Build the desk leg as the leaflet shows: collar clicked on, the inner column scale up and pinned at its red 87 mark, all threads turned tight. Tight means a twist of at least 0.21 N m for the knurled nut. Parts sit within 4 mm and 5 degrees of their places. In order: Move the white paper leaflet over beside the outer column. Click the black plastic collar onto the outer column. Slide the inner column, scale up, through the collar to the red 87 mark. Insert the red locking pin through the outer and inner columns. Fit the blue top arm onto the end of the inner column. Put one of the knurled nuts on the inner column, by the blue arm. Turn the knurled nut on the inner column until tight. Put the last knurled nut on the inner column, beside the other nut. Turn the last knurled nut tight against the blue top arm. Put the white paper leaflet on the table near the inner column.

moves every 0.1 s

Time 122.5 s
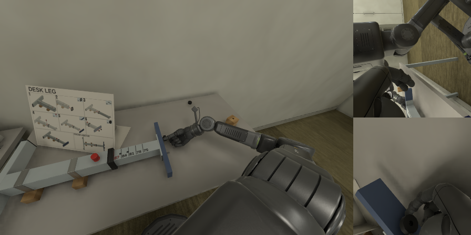C544 R488631346405500470491595530011t509530624i521567625m506544569r490542562l479541556e599596306 L389602211516566574403499522081t515502624i523406625m506405625r490459566l478460559e410579132 E463542

Rt510509497i495491497
Rt505499500i496500500
Rt503497500i498502500
Rt502495500i499504500
Rt499496500i501503500
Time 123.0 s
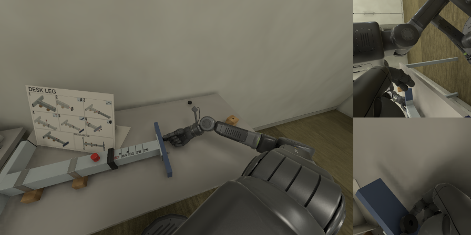C544 R488630346405500470491595530017t516526624i515570625m506544569r490542562l479541556e599596306 L389602212516566574403499522081t515502624i523406625m506405625r490459566l478460559e410579132 E463542

Rt492499500i508501500
Rt484504500i514496500
Rt483508500i516492500
Rt489509500i510492500
Rt498510499i502492499
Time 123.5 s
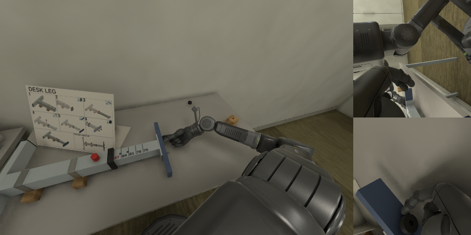C544 R488630346405500470491595530010t498530625i532565625m506544569r490542562l479541556e599596306 L389602212516566574403499522081t515502624i523406625m506405625r490459566l478460559e410579132 E463542

Rt506511499i496490498
Rt509510499i494490498
Rt508505500i495493498
Rt508504500i494494498
Rt509504499i494494497
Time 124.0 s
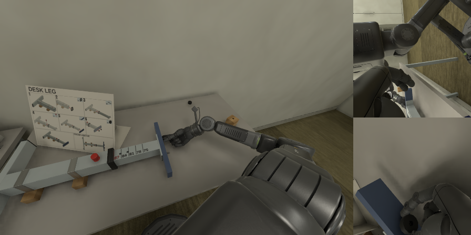C544 R488630346405500470491595530003t501535624i530562625m506544569r490542562l479541556e599596306 L389602211516566574403499522081t515502624i523406625m506405625r490459566l478460559e410579132 E463542

Rt510504498i493494497
Rt511504498i492494497
Rt512505498i492493498
Rt512507498i493492498
Rt510509497i494491497
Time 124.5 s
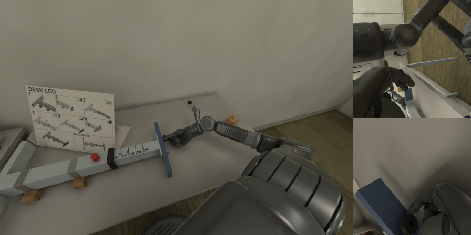C544 R488631346405500470491595530012t510529624i519567626m506544569r490542562l479541556e599596306 L389602211516566574403499522081t515502624i523406625m506405625r490459566l478460559e410579132 E463542

Rt509510497
Rt504498500i498501500
Rt502496500i499504500
Rt500495500i500504500
Rt494497500i505502500
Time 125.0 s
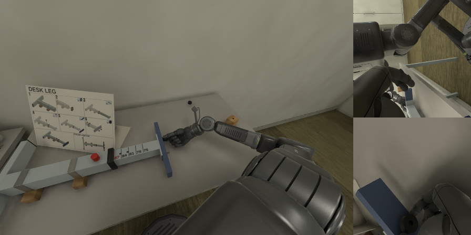C544 R488630346405500470491595530018t516525624i515571625m506544569r490542562l479541556e599596306 L389602212516566574403499522081t515502624i523406625m506405625r490459566l478460559e410579132 E463542

R499500501t487501500i512498500
Rt483507500i516494500
Rt486509500i514492500
Rt495510499i506492499
Rt503510499i498490498
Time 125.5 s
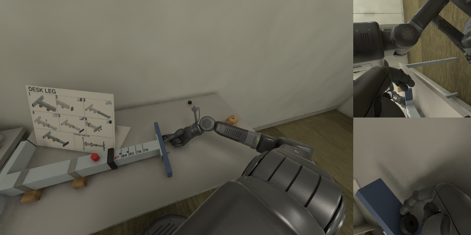C544 R488630346405500470491595530008t497532624i533564625m506544569r490542562l479541556e599596306 L389602212516566574403499522081t515502624i523406625m506405625r490459566l478460559e410579132 E463542

Rt508511499i493489498
Rt508505500i494492498
Rt508504500i494494498
Rt509504499
Rt510504499i494494498
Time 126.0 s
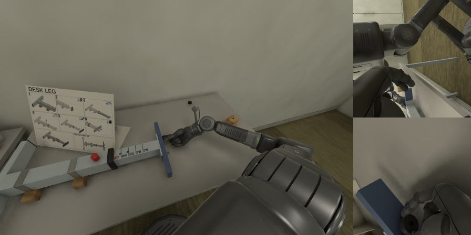C544 R488630346405500470491595530004t501534624i529562625m506544569r490542562l479541556e599596306 L389602211516566574403499522081t515502624i523406625m506405625r490459566l478460559e410579132 E463542

Rt511505498i493494497
Rt512505498i492494497
Rt512507497i492493497
Rt511508497i493492497
Rt509509497
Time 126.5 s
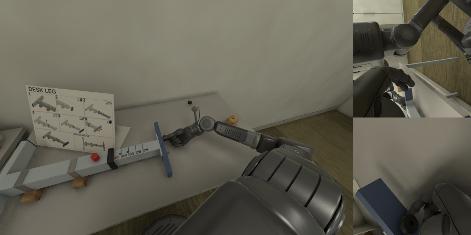C544 R488631346405500470491595530013t512529624i518568625m506544569r490542562l479541556e599596306 L389602211516566574403499522081t515502624i523406625m506405625r490459566l478460559e410579132 E463542

Rt505500500i497500500
Rt503497500i498503500
Rt502495500i499504500
Rt498497500i503503500
Rt490500500i510500500
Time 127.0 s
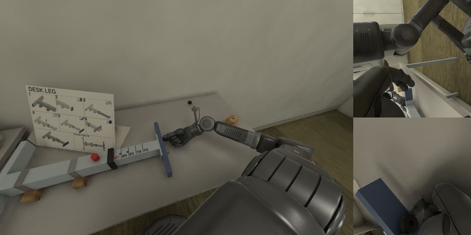C544 R488630346405500470491595530019t516524624i515572625m506544569r490542562l479541556e599596306 L389602212516566574403499522081t515502624i523406625m506405625r490459566l478460559e410579132 E463542

Rt483505500i515495500
Rt483508500i515492500
Rt490509500i508492500
Rt500510500i500491499
Rt507511499i495490498
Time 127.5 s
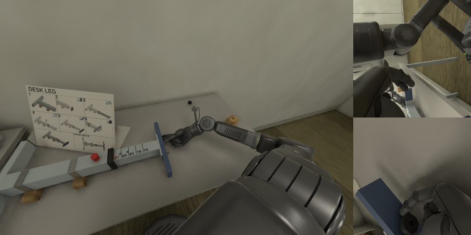C544 R488630346405500470491595530007t497532624i533564625m506544569r490542562l479541556e599596306 L389602212516566574403499522081t515502624i523406625m506405625r490459566l478460559e410579132 E463542

Rt509510499i494490498
Rt509505499i495493498
Rt509504500i495494498
Rt510503499i494494497
Rt511504498i493494497
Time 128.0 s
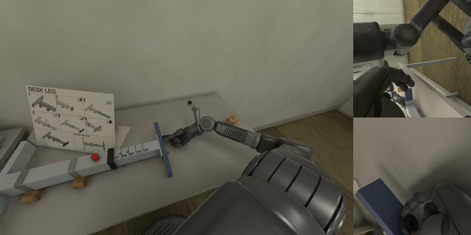C544 R488631346405500470491595530005t502534624i529563625m506544569r490542562l479541556e599596306 L389602211516566574403499522081t515502624i523406625m506405625r490459566l478460559e410579132 E463542

Rt512505498i492494497
Rt512506498i492493497
Rt512508497i493492497
Rt510509497i494491497
Rt509510497i497490498
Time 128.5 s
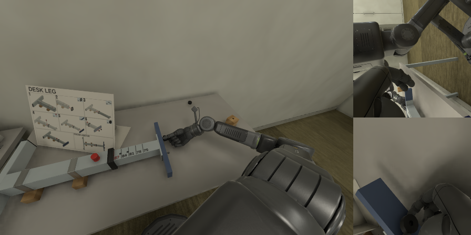C544 R488631346405500470491595530013t513528624i517568625m506544569r490542562l479541556e599596306 L389602211516566574403499522081t515502624i523406625m506405625r490459566l478460559e410579132 E463542

Rt504498500i498502500
Rt502495500i499504500
Rt499495500i500504500
Rt493498500i507502500
Rt486503500i514497500
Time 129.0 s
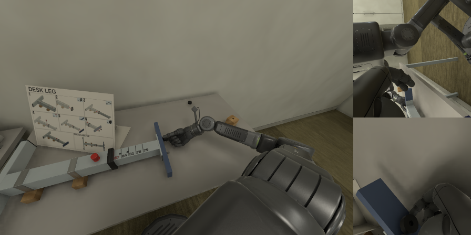C544 R488630346405500470491595530020t514524624i516572625m506544569r490542562l479541556e599596306 L389602212516566574403499522081t515502624i523406625m506405625r490459566l478460559e410579132 E463542

Rt483507500i516493500
Rt487509500i511491500
Rt496509499i503491499
Rt505511499i497490498
Rt508511499i494490498
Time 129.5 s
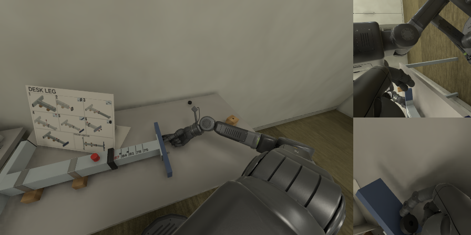C544 R488630346405500470491595530004t498534624i532562625m506544569r490542562l479541556e599596306 L389602212516566574403499522081t515502624i523406625m506405625r490459566l478460559e410579132 E463542

Rt508505500i494493498
Rt508504500
Rt509504499i494494497
Rt510504499i494494498
Rt511504498i492494497
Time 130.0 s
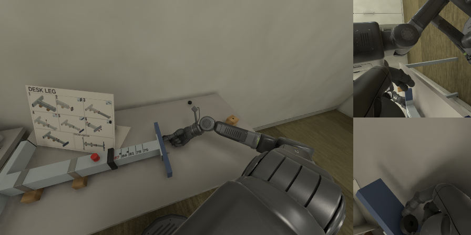C544 R488630346405500470491595530006t503533624i527564625m506544569r490542562l479541556e599596306 L389602211516566574403499522081t515502624i523406625m506405625r490459566l478460559e410579132 E463542

Rt512505498i492493497
Rt512507498i492492497
Rt511509497i494491497
Rt509510497
Rt504499500i498501500
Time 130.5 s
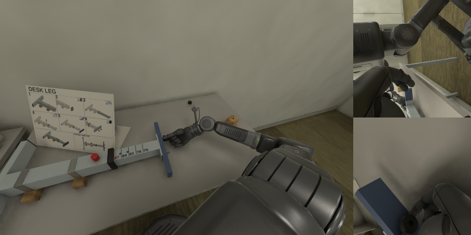C544 R488631346405500470491595530013t514529624i515568625m506544569r490542562l479541556e599596306 L389602211516566574403499522081t515502624i523406625m506405625r490459566l478460559e410579132 E463542

Rt502496500i499504500
Rt501495500i499504500
Rt497497500i504502500
Rt489500500i511499500
Rt483506500i516494500
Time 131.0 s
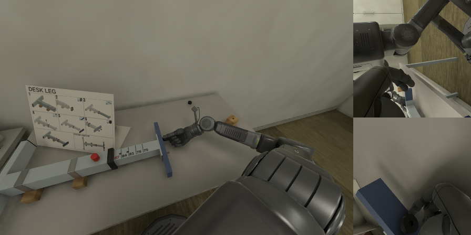C544 R488630346405500470491595530019t512524624i520572625m506544569r490542562l479541556e599596306 L389602212516566574403499522081t515502624i523406625m506405625r490459566l478460559e410579132 E463542

Rt484509500i514492500
Rt492509499i507492499
Rt502510499i499491499
Rt508511499i494490498
Rt509506500
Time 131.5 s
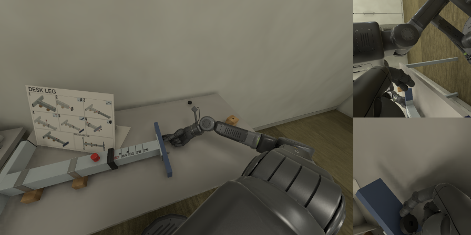C544 R488630346405500470491595530002t500536624i531561625m506544569r490542562l479541556e599596306 L389602212516566574403499522081t515502624i523406625m506405625r490459566l478460559e410579132 E463542

Rt508505500i495493498
R499500500t509504500i495494498
Rt510504499i494494498
Rt511504498i493494497
Rt512505498i492494497
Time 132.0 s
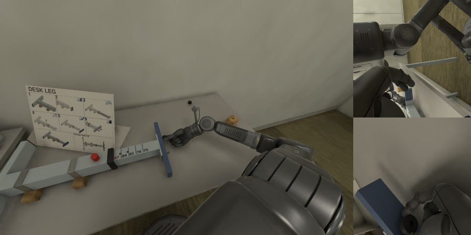C544 R488631346405500470491595530007t504532624i527564625m506544569r490542562l479541556e599596306 L389602211516566574403499522081t515502624i523406625m506405625r490459566l478460559e410579132 E463542

Rt512506498i492493497
Rt511508497i492492497
Rt510509497
Rt505500500i496500500
Rt503497500i498502500
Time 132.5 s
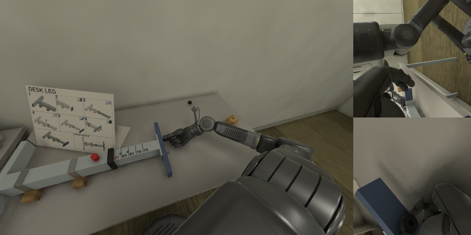C544 R488631345405500470491595530013t515528624i515568625m506544569r490542562l479541556e599596306 L389602211516566574403499522081t515502624i523406625m506405625r490459566l478460559e410579132 E463542

Rt502495500i499504500
Rt499496500i501503500
Rt492499500i508501500
Rt485504500i515497500
Rt483508500i516493500
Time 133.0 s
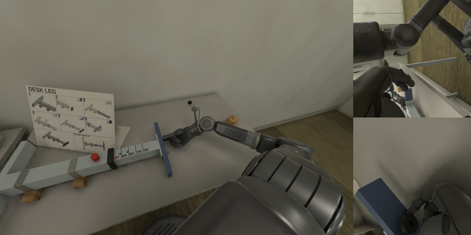C544 R488630346405500470491595530018t508525624i523571625m506544569r490542562l479541556e599596306 L389602212516566574403499522081t515502624i523406625m506405625r490459566l478460559e410579132 E463542

Rt489509500i511492500
Rt498510499i502491499
Rt506511499i496490498
Rt508510499i493490498
Rt508505500i494493498
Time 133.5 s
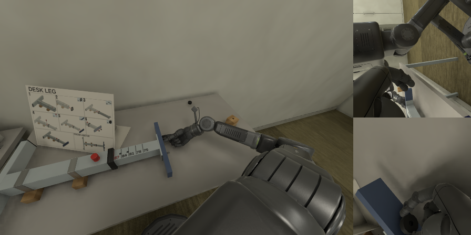C544 R488631346405500470491595530002t500536624i531561625m506544569r490542562l479541556e599596306 L389602212516566574403499522081t515502624i523406625m506405625r490459566l478460559e410579132 E463542

Rt508504500
Rt509504499i494494497
Rt510504498i493494497
Rt511504498i492494497
Rt512506498i492493498
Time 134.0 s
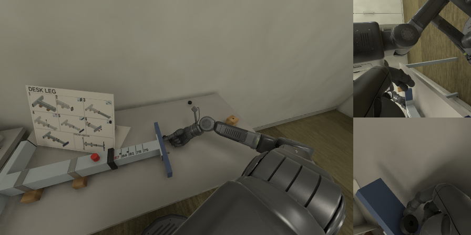C544 R488631346405500470491595530008t504532624i526565625m506544569r490542562l479541556e599596306 L389602211516566574403499522081t515502624i523406625m506405625r490459566l478460559e410579132 E463542

Rt512507498i493492498
Rt511509497i494491497
Rt509510497i497490497
Rt504498500i498501500
Rt502495500i499504500
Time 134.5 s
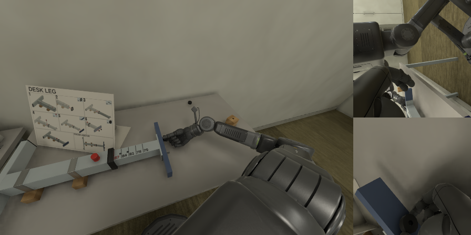C544 R488631345405500470491595530014t516528624i515568625m506544569r490542562l479541556e599596306 L389602212516566574403499522081t515502624i523406625m506405625r490459566l478460559e410579133 E463542

Rt501495500i500504500
Rt495497500i505502500
Rt487502500i512499500
Rt482507500i516494500
Rt485509500i514492500
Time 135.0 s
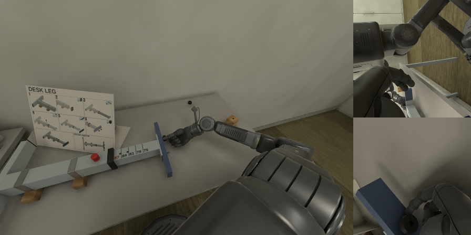C544 R488630346405500470491595530018t507525624i523571625m506544569r490542562l479541556e599596306 L389602212516566574403499522081t515502624i523406625m506405625r490459566l478460559e410579132 E463542

Rt494509499i505491499
Rt504510499i498490498
Rt509511499i494490498
Rt509506500i494492498
hold
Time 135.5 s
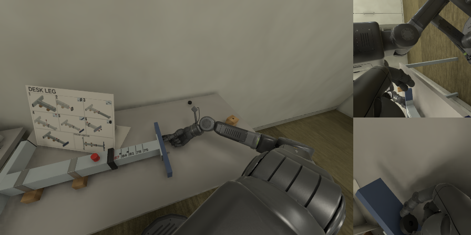C544 R488631346405500470491595530002t500536624i531561625m506544569r490542562l479541556e599596306 L389602211516566574403499522081t515502624i523406625m506405625r490459566l478460559e410579132 E463542

Rt508504499i494494497
Rt510504499i494494498
Rt511504498i492494497
Rt512505498i492494497
Rt512506497i492493497
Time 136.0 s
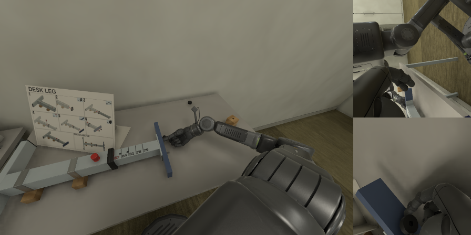C544 R488631346405500470491595530009t505531624i525565625m506544569r490542562l479541556e599596306 L389602211516566574403499522081t515502624i523406625m506405625r490459566l478460559e410579132 E463542

Rt511508497i493491497
Rt510509498
Rt505499500i497500500
Rt503497500i499503500
Rt502495500i499504500
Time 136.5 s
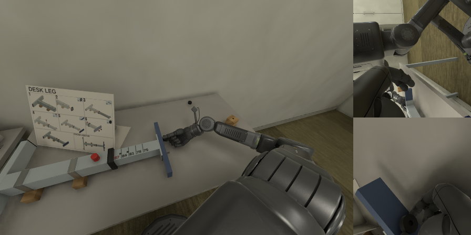C544 R488631345405500470491595530015t516527624i515569625m506544569r490542562l479541556e599596306 L389602211516566574403499522081t515502624i523406625m506405625r490459566l478460559e410579132 E463542

Rt498497500i503503500
Rt490500500i510500500
Rt483505500i515496500
Rt483508500i515492500
Rt490509500i508492500
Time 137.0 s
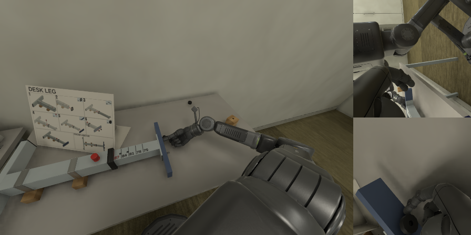C544 R488630346405500470491595530014t500528624i530568625m506544569r490542562l479541556e599596306 L389602212516566574403499522081t515502624i523406625m506405625r490459566l478460559e410579132 E463542

Rt500510499i501491499
Rt507511499i495490498
Rt509510499i494490498
Rt508504500i494493498
Rt509504500
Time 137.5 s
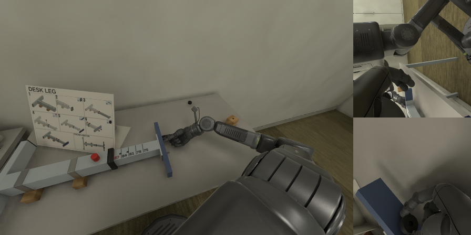C544 R488631346405500470491595530002t500536624i531561625m506544569r490542562l479541556e599596306 L389602212516566574403499522081t515502624i523406625m506405625r490459566l478460559e410579132 E463542

Rt510504499i494494497
Rt511504498i493494497
Rt512505498i492494497
Rt512506497i492493497
Rt512507497i493492497
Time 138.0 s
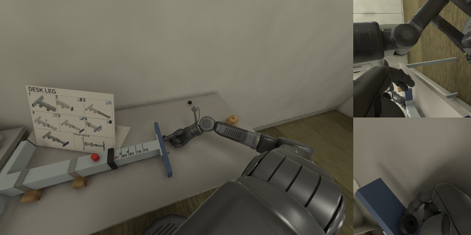C544 R488631345405500470491595530011t508530624i522567625m506544569r490542562l479541556e599596306 L389602211516566574403499522081t515502624i523406625m506405625r490459566l478460559e410579132 E463542

Rt510509497i494491497
Rt508510498i497490498
Rt504498500i498502500
Rt502495500i499504500
Rt500495500i501504500
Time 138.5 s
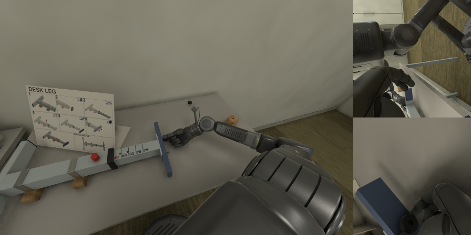C544 R488630346405500470491595530016t516527624i514570625m506544569r490542562l479541556e599596306 L389602212516566574403499522081t515502624i523406625m506405625r490459566l478460559e410579133 E463542

R499500501t493498500i506502500
Rt486502500i514497500
Rt483507500i517493500
Rt488509500i512491500
Rt496510500i503491499
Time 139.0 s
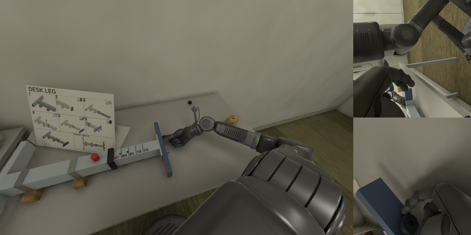C544 R488630346405500470491595530011t498529624i532566625m506544569r490542562l479541556e599596306 L389602212516566574403499522081t515502624i523406625m506405625r490459566l478460559e410579132 E463542

Rt504510499i496490498
Rt508510499i494490498
Rt508505500i494493498
Rt508504500
Rt509504499i494494497
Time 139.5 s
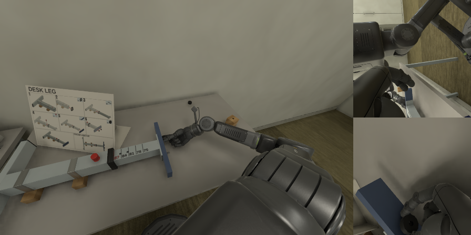C544 R488631346405500470491595530003t501535624i530562625m506544569r490542562l479541556e599596306 L389602211516566574403499522081t515502624i523406625m506405625r490459566l478460559e410579132 E463542

Rt510504498i493494497
Rt511505498i492494497
Rt512506498i492493498
Rt512507498i493492498
Rt511508497i494491497
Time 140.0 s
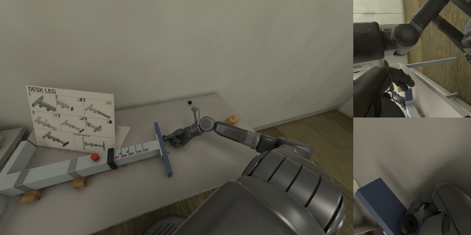C544 R488631345405500470491595530012t510529624i520567625m506544569r490542562l479541556e599596306 L389602211516566574403499522081t515502624i523406625m506405625r490459566l478460559e410579132 E463542

Rt509509497i496490497
Rt504499500i497501500
Rt502496500i499504500
Rt501495500i499504500
Rt496497500i504502500
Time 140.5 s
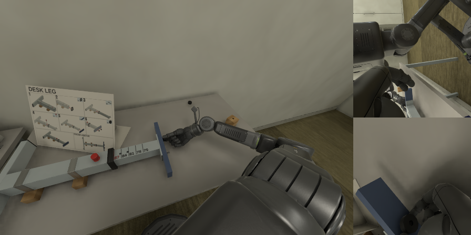C544 R488630346405500470491595530018t516525624i514571625m506544569r490542562l479541556e599596306 L389602212516566574403499522081t515502624i523406625m506405625r490459566l478460559e410579132 E463542

Rt488500500i511499500
Rt483506500i516495500
Rt485509500i515492500
Rt493509499i507492499
Rt502510499i499491498
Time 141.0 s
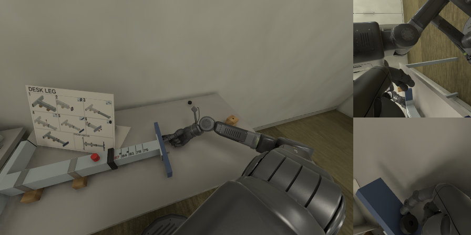C544 R488630346405500470491595530010t498530624i532566625m506544569r490542562l479541556e599596306 L389602212516566574403499522081t515502624i523406625m506405625r490459566l478460559e410579132 E463542

Rt507510499i494490498
Rt509506500
Rt508505500i495493498
Rt509504500i495494498
Rt509504499i493494497
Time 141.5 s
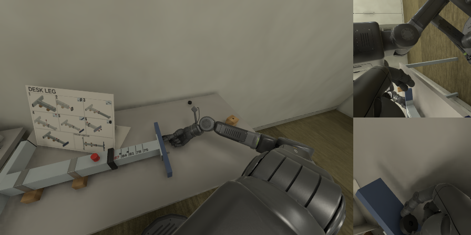C544 R488631346405500470491595530004t501535624i530562625m506544569r490542562l479541556e599596306 L389602211516566574403499522081t515502624i523406625m506405625r490459566l478460559e410579132 E463542

Rt511504498i493494497
Rt512505498i492494497
Rt512506498i492493498
Rt512508498i493492498
Rt510509497i495491497
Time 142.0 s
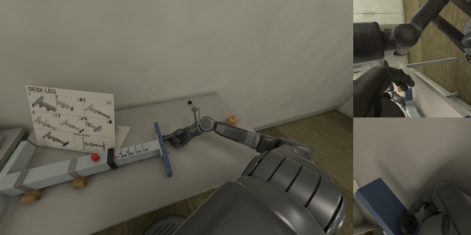C544 R488631345405500470491595530012t511529624i518568625m506544569r490542562l479541556e599596306 L389602211516566574403499522081t515502624i523406625m506405625r490459566l478460559e410579132 E463542

Rt505499500i496500500
Rt503497500i498502500
Rt502495500i499504500
Rt499496500i502503500
Rt491499500i508501500
